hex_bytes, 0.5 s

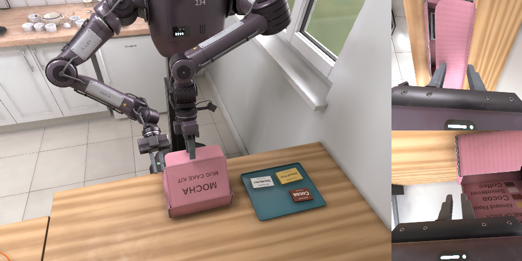R -119 735 501, 25 41 -88, 96 -1 27, 16. L -6 645 511, 10 91 -41, 22 -42 -88, 41. Base. Camera 849, 1 73 69, 100 -2 0

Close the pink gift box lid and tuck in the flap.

6DC56594C673C117D47D97FB801802800800800A05800800800
